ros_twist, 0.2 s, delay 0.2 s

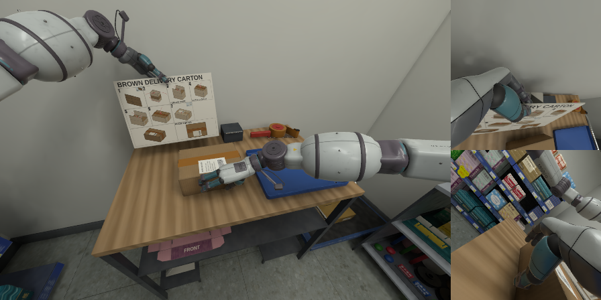R 599 8 61, 19 51 -84, -30 84 45, 92, tips 21 2 153, 30 114 155, 6 114 154. L 964 226 368, -17 -79 -59, -85 -18 50, 0, tips 20 -47 153, 32 -62 154, 6 -67 153. Base. Camera 226 -5 536, 79 -4 -62, -6 -100 0

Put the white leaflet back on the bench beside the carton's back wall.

right_twist: {linear: {x: 0.000, y: 0.000, z: 0.000}, angular: {x: 0.00, y: 0.00, z: 0.00}}
right_gripper: {position: 0.092}
right_thumb: {thumb_x: 0.000, thumb_y: 0.000, thumb_z: 0.000}
right_index: {index_x: 0.000, index_y: 0.000, index_z: 0.000}
right_middle: {middle_x: 0.000, middle_y: 0.000, middle_z: 0.000}
left_twist: {linear: {x: -0.001, y: -0.001, z: 0.008}, angular: {x: 0.00, y: 0.00, z: 0.00}}
left_gripper: {position: 0.000}
left_thumb: {thumb_x: 0.005, thumb_y: -0.001, thumb_z: -0.002}
left_index: {index_x: 0.000, index_y: 0.000, index_z: 0.000}
left_middle: {middle_x: 0.000, middle_y: 0.000, middle_z: 0.000}
cmd_vel: {linear: {x: 0.000, y: 0.000}, angular: {z: 0.00}}
